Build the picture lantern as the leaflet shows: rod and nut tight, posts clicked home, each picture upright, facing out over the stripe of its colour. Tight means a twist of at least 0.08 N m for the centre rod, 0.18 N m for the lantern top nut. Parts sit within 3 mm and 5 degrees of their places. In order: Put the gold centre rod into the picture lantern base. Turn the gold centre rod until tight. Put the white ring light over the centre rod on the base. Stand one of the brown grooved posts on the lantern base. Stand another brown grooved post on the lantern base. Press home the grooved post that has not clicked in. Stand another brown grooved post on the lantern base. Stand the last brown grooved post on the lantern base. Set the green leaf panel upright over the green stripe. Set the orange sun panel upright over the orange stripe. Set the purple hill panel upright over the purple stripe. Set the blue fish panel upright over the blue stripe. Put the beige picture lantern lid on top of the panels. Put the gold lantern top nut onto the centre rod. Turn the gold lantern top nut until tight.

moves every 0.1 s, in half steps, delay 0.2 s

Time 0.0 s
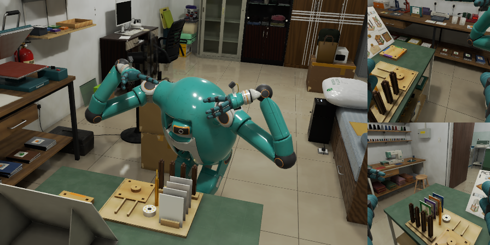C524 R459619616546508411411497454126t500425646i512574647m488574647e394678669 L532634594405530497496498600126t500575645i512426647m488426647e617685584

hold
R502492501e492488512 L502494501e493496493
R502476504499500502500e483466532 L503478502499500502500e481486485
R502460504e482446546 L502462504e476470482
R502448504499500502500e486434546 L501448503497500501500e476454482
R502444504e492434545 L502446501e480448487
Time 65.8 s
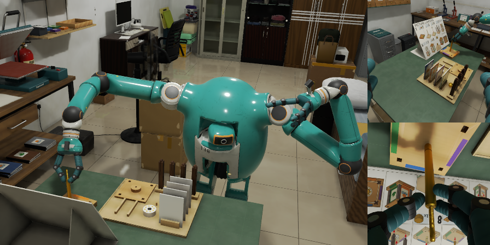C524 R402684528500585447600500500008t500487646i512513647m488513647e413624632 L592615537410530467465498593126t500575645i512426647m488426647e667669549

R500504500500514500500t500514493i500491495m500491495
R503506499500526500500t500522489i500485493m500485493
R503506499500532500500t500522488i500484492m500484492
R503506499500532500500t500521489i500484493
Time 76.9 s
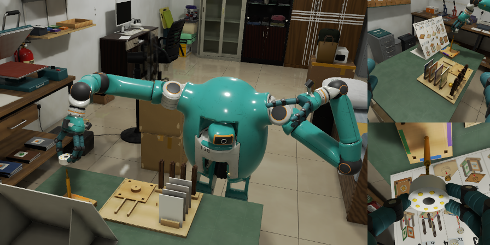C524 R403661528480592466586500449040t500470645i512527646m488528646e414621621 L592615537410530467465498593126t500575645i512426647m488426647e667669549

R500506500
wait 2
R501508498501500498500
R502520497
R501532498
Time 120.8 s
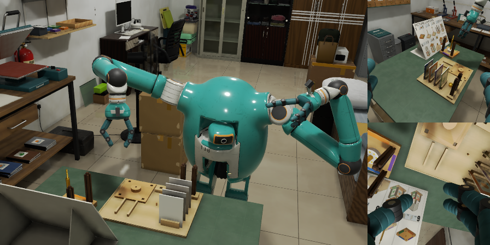C524 R451652542506596471597501524037t500472643i512526649m488526648e418604627 L592616537410530467465498594126t500575645i512426647m488426647e667669549

R605502526476440482500t500501500m500499499
R607502527478440478500i500499499
R605504526481440478500t500501501m500499500e501498496
R602510524485442476500e500496478
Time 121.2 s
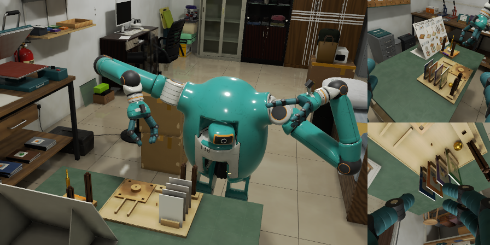C524 R475652549531587462577501564034t500473645i512525647m488525647e418605634 L592616537410530467465498593126t500575645i512426647m488426647e667669549

R592518520487448477500t500502501i500499500m500499500
R572536514492458480500
R553552511494468484500t500501500
R534566506498480489500
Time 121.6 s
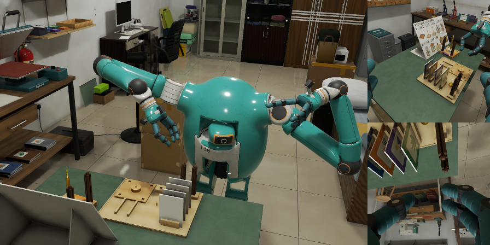C524 R498654554559575471543500590032t500475645i512524647m488524647e418605630 L592616537410530467465498593126t500575645i512426647m488426647e667669549

R519566503499490494500
R508552503499496497500
R502532501
R500516500
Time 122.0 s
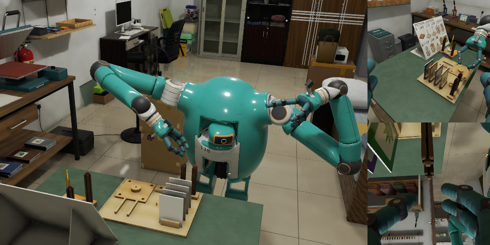C524 R507667556570569480527500596031t500476646i512523647m488524647e417609621 L592616537410530467465498593126t500575645i512426647m488426647e667669549

hold
hold
hold
hold
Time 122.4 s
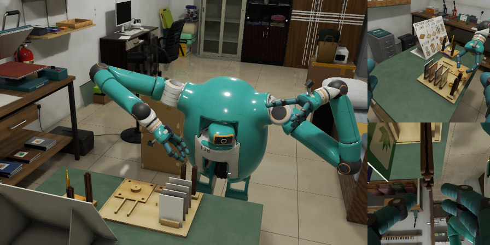C524 R507672557570569481527500596031t500476646i512523647m488524647e417611620 L592616537410530467465498593126t500575645i512426647m488426647e667669549

R492512502499500502500
R484526502
R487538501499498502500
R493542500t500504500i500495500m500495500
R498536499t500503499i500497499m500497499
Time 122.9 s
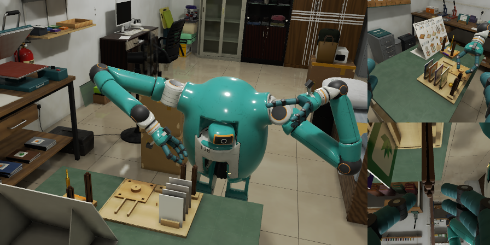C524 R505675557570569480527500596031t500476646i512523647m488524647e416611621 L592616537410530467465498593126t500575645i512426647m488426647e667669549

R500526500t500507498i500495498m500494498
R500514500t500501500i500498500m500498500
Rt500504499i500496499m500496499
Rt500499501i500500501m500500501
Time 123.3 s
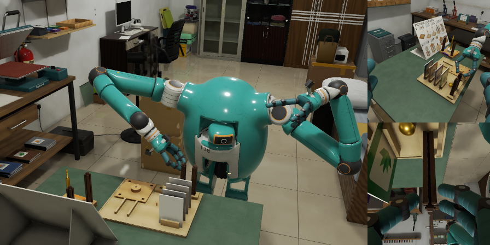C524 R505682557570569481526501597021t500481644i512519646m488519646e416614618 L592616537410530467465498593126t500575645i512426647m488426647e667669549

Rt500502500i500499500m500498500
Rt500501501i500499501m500498501
Rt500503500i500496500m500496500
Rt500504500i500496500m500495500
Rt500504500i500495500m500495500
Rt500499500i500496500m500500499
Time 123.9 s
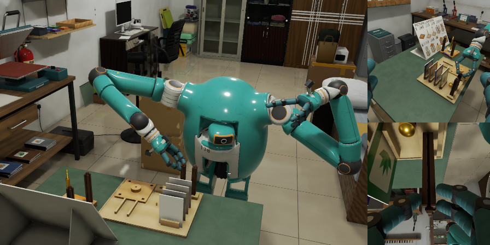C524 R505683557569569481526501597016t500483645i512516647m488516647e416614618 L592616537410530467465498593126t500575645i512426647m488426647e667669549

Ri500495500m500500499
Ri500495500
Ri500495500
Ri500495500
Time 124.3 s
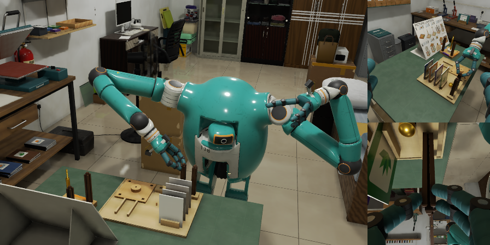C524 R505683557569569481526501597013t500483645i512511646m488516647e416614618 L592616537410530467465498593126t500575645i512426647m488426647e667669549

Rt500502500i500499500m500499500
Rt500506498i500497498m500495498
Rt500510497i500495497m500492498
Rt500510496i500494497m500491497
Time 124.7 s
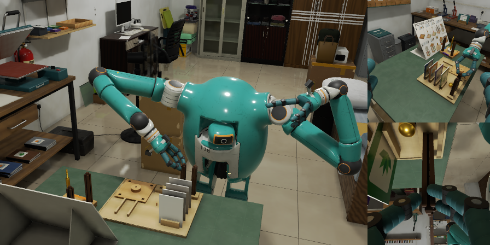C524 R505683557569569481526501597011t500483645i512506647m488516646e416614618 L592616537410530467465498593126t500575645i512426647m488426647e667669549

Rt500508497m500490497
Rm500489496
hold
hold
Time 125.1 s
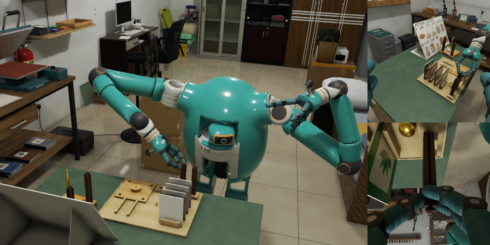C524 R505683557569569481526501597004t500487644i512500643m488516647e416614618 L592616537410530467465498593126t500575645i512426647m488426647e667669549

R500482500
R497462501500502500500
R491438499500504500500
R481426499500508500500
R463432497500516500500
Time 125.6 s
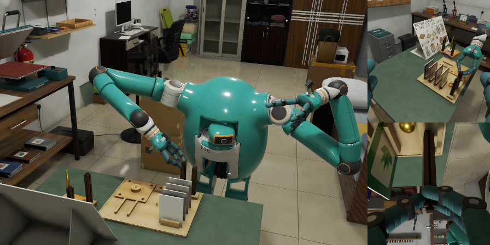C524 R504679557569569480527501596004t500487644i512500643m488516647e416613620 L592616537410530467465498593126t500575645i512426647m488426647e667669549

R446448495501526498500
R421468493501536498500
R402484492500544500500
R393494491498548499500
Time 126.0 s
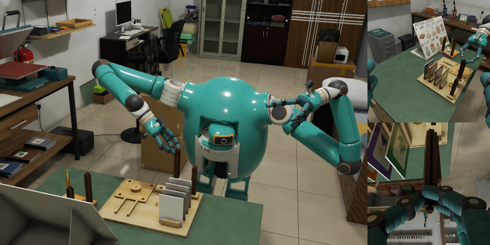C524 R496664556566569472539501592004t500487644i512500643m488516647e417609633 L592616537410530467465498593126t500575645i512426647m488426647e667669549

R390500489498550499500
R388502488500552500500e521506567
R388500488500550500500e518506553
R390498489500550500500e517500543
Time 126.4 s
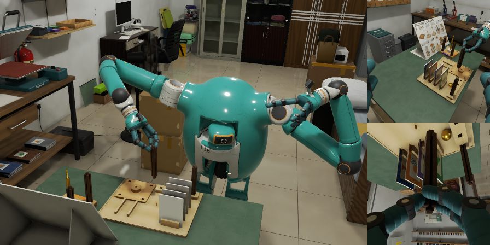C524 R473662554553569450569501573004t500487644i512500643m488516647e421609653 L592616537410530467465498594126t500575645i512426647m488426647e667669549

R390500489500552500500e516494530
R390502489500552500500t500506498m500488496e513492520
R391500487499552502500e509490511
R389500486499552502500e504490501
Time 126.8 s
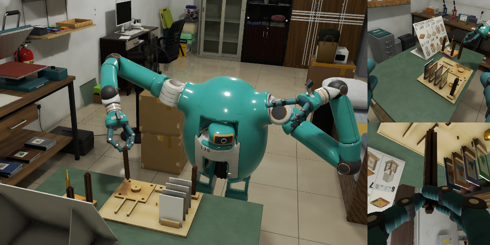C524 R448663551530569434591500541004t500487644i512500643m488516647e424609663 L592616537410530467465498593126t500575645i512426647m488426647e667669549

R389500486500552500500
R391498487500550500500
R393502487500550500500
R408512487499544502500
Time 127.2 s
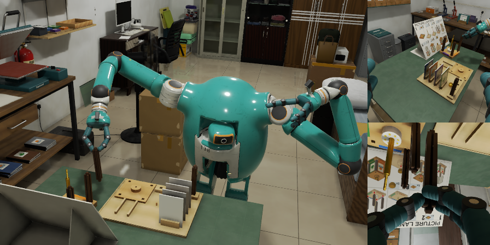C524 R422663548501569427600501503004t500486644i512500643m488515647e425607663 L592616537410530467465498593126t500575645i512426647m488426647e667669549

R426528489499536502500
R447546493500526500500
R466558497500516500500
R485554497500508500500
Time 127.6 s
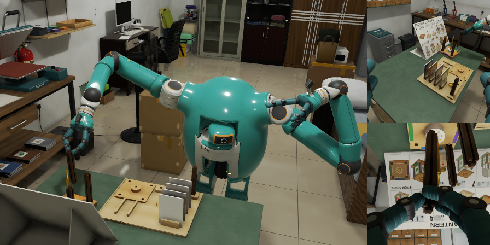C524 R401666545478568430596501471004t500486645i512500643m488515647e423606658 L592616537410530467465498593126t500575645i512426647m488426647e667669549

R496540499500504500500
R500522500
hold
hold
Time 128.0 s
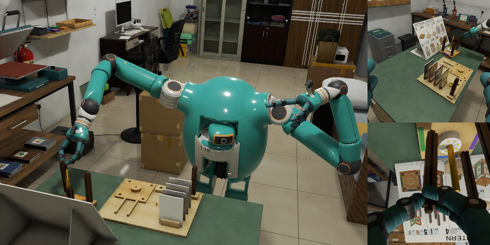C524 R396677545472568432593501463004t500486645i512500643m488515647e421608653 L592616537410530467465498593126t500575645i512426647m488426647e667669549

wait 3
R498498499
hold
R500498500
hold
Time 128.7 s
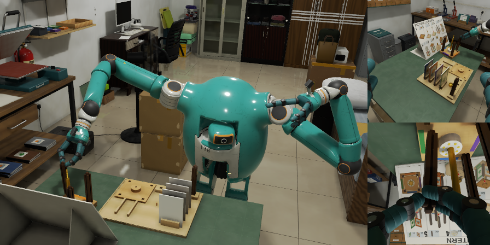C524 R396678545472568433593501463004t500486645i512500643m488515647e421608652 L592616537410530467465498593126t500575645i512426647m488426647e667669549

hold
R500500500502498501500
R499502504502490504500
R500506507506480506500
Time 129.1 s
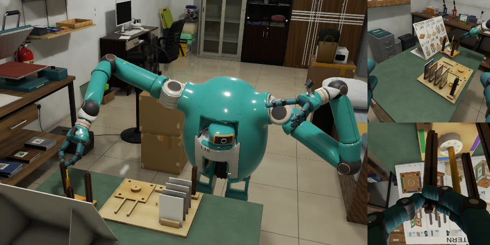C524 R396677545472568432593501463004t500486645i512500643m488515647e421608653 L592616537410530467465498593126t500575645i512426647m488426647e667669549

R499506509506476509500
R501506506504476508500
R501508503504486505500
R501510503503494502500
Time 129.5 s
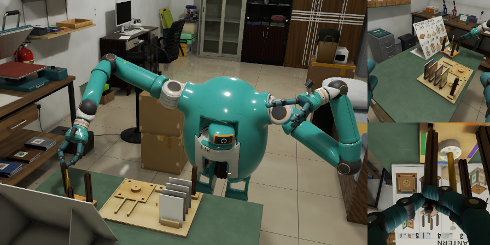C524 R397678546478570432597506475004t500486645i512500643m488515647e421608653 L592616537410530467465498593126t500575645i512426647m488426647e667669549

R502512501
R500510500i500499500m500488495
R500510500
R500510500
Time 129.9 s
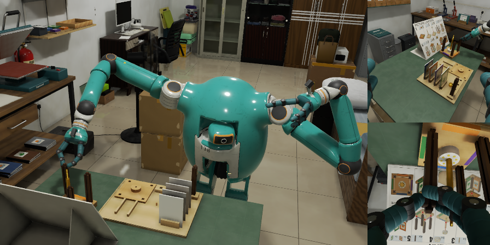C524 R397680546481571432598509482004t500486645i512500643m488515647e421608653 L592616537410530467465498593126t500575645i512426647m488426647e667669549

R500508500
R500508500
hold
hold
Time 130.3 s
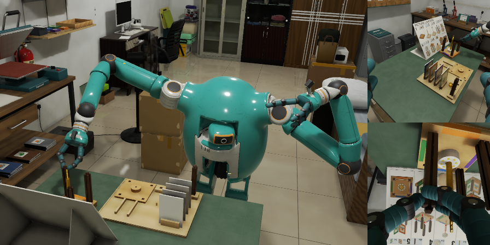C524 R397682546481571432598509482003t500486645i512499643m488514646e421608652 L592616537410530467465498593126t500575645i512426647m488426647e667669549

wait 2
Rt500510496i500497499m500486494
Rt500520491i500490495m500478490
R500502500t500528485i500485491m500472486
R500506500m500471485
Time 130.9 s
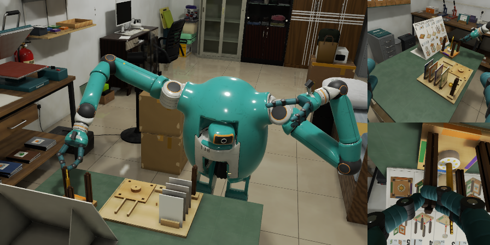C524 R397683547481571432598509482002t500487644i512498643m488514646e420608652 L592616537410530467465498593126t500575645i512426647m488426647e667669549

R500510500i500488492m500469484
R500514500
R500518500i500489493
R500520500
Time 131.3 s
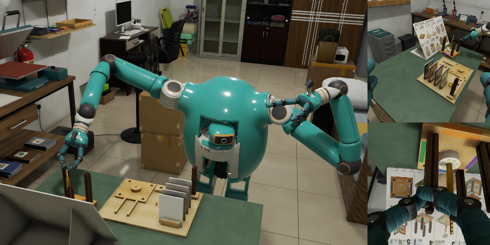C524 R397683546481570431598509482000t500489644i512493641m488515647e420608652 L592616537410530467465498593126t500575645i512426647m488426647e667669549

R499524502
R498518499
R500514500
hold
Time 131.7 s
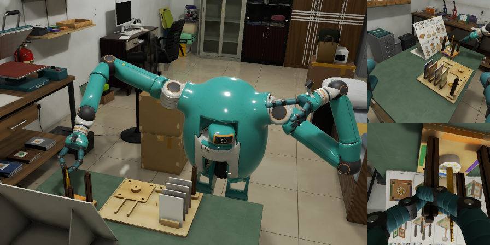C524 R397686547481570432598509482000t500489644i512493641m488515647e420609651 L592616537410530467465498593126t500575645i512426647m488426647e667669549

Rt500519490i500492495m500475488
R501500498t500507497i500497498m500491497
R501496498t500499500i500501500m500501500
R500492500t500498500i500502500m500503500
R500490500t500497500i500503500m500504500
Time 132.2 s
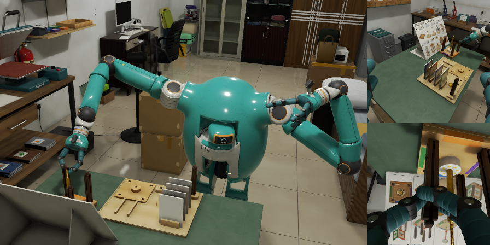C524 R397687547481571432598509482000t500489644i512494641m488515647e420609651 L592616537410530467465498593126t500575645i512426647m488426647e667669549

Rt500497500i500504500m500503500
Rt500494501i500518504m500505500
Ri500520505m500503500
Ri500517504m500500499
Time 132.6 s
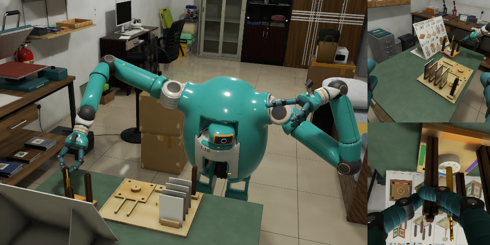C524 R397685547481571432598509482006t500485644i512497641m488519647e420609651 L592616537410530467465498593126t500575645i512426647m488426647e667669549

Rt500498500i500510502
hold
R497494498507502497500t500499500i500503501m500499500
R496482495523508494500
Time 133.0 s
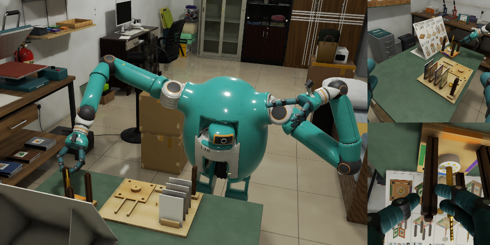C524 R397685547481571432598509482021t500480645i512516646m488521646e420609651 L592616537410530467465498593126t500575645i512426647m488426647e667669549

R498474492535512490500
R499472490540512486500i500501500
R498472489540512483500
R497472491539512485500
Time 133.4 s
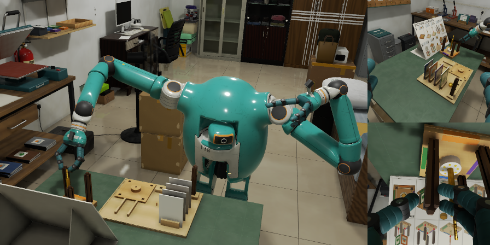C524 R396682546481581444597508478023t500479645i512519647m488520646e419610648 L592616537410530467465498593126t500575645i512426647m488426647e667669549

R497472491539512485500
R497474491540514483500e494508415
R497480491540514483500t500504500i500495500m500496500e499504411
R497488491538512482500e504508407
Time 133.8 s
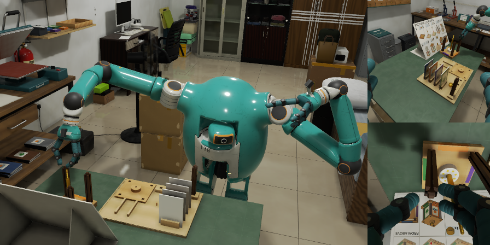C524 R396676544488595472596503471023t500479645i512520647m488520646e416613634 L592616537410530467465498593126t500575645i512426647m488426647e667669549

R497498493532510485500t500504500i500495500m500496500
Rt500504500i500495500m500496500
Rt500504500i500495500m500496500
R498500503502500501500t500504500i500495500m500496500
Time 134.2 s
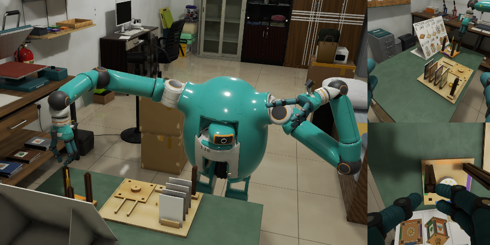C524 R395673543500600500593500463016t500483645i512515647m488516646e416614615 L592616537411530467464498593126t500575645i512426647m488426647e667669549

R499502502t500504500i500495500m500496500
Rt500504500i500495500m500496500
Rt500504500i500495500m500495500
Rt500504500i500496500m500495500
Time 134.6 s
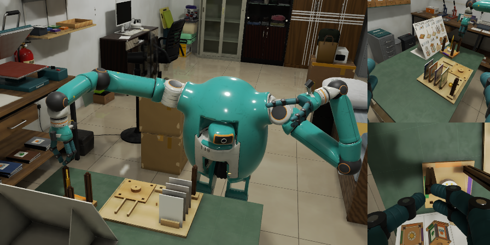C524 R395673543500600502593500462006t500488645i512510647m488512646e416614614 L592616537410530467465498593126t500575645i512426647m488426647e667669549

Rt500504500m500495500
Rt500502499i500497499m500498499
Rt500511494i500489495m500491496
Rt500522487i500481490m500483491
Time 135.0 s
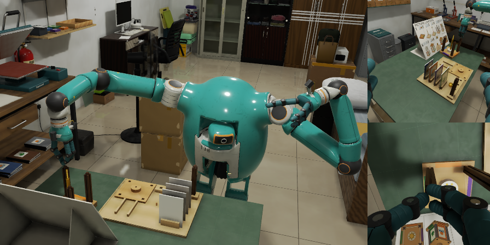C524 R395673543500600502593501462000t500493645i512505647m488506647e416615614 L592616537410530467465498593126t500575645i512426647m488426647e667669549

Rt500525484i500479488m500480489
Rt500518490i500485492m500487493
Rt500510494i500491495m500492496
R501504503t500503498i500496498m500497499
